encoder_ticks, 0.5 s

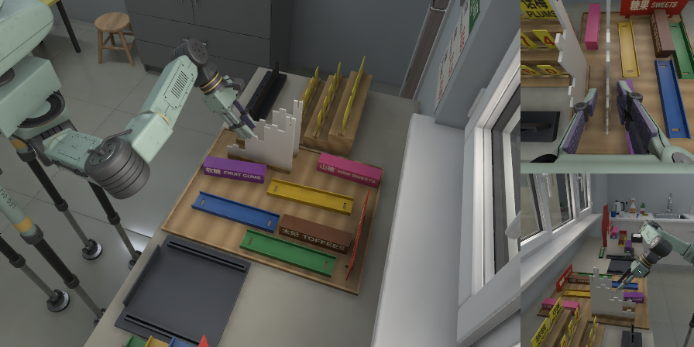R joints 28 110 -75 121 -102 96 96, 678 229 151, 61 -1 -80, -4 -100 -2, 32. Torso joints 618. Base. Camera 954 -521 897, -20 61 -76, 95 30 0
2372,3304,1198,3429,889,3136,3146,32,618,0,0,2048

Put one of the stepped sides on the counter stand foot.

2368,3254,1103,3397,796,3069,3127,32,618,0,0,2048
